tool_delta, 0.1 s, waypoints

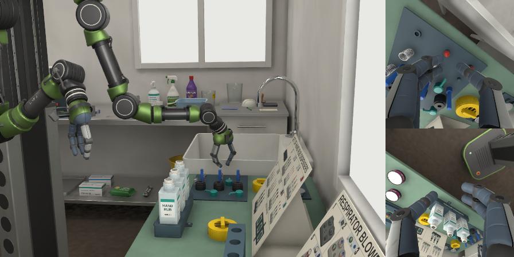R -330 310 1179, 0 100 0, -58 0 82, 41, tips 0 -30 145, 12 29 147, -12 28 146. L 124 521 1748, 0 100 0, 93 0 36, 22, tips 0 20 146, 12 -19 147, -12 -19 147. Base. Camera 592, 0 20 98, 100 2 0

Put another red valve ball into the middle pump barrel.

R500500500500500500499t500500500i500499500m500500500 L504496537500500500491t500495499i500504499m500505499 B500500500
